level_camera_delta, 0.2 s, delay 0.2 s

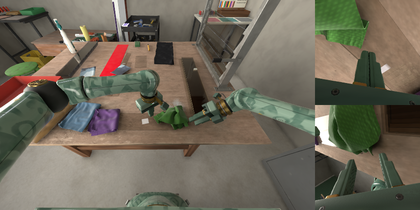R 177 441 271, -69 72 -1, 72 69 5, 40. L -33 447 317, 1 100 3, -82 3 -57, 0. Base. Head 0 50. Camera 498, 0 77 64, 100 0 0

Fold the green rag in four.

R500500500 L520505506498508501534
